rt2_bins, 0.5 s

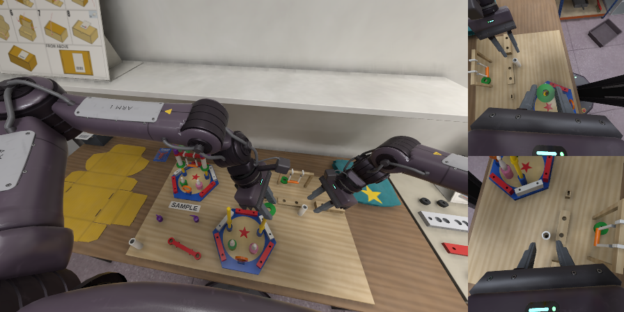R 439 -234 92, -11 41 -90, 97 26 0, 40. L 335 -53 219, -12 -52 -85, -97 24 0, 37. Base. Camera 134 12 621, 68 11 -73, 16 -99 0

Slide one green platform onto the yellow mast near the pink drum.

0 128 128 128 128 128 128 162 125 130 123 128 128 126 255 128 128 128
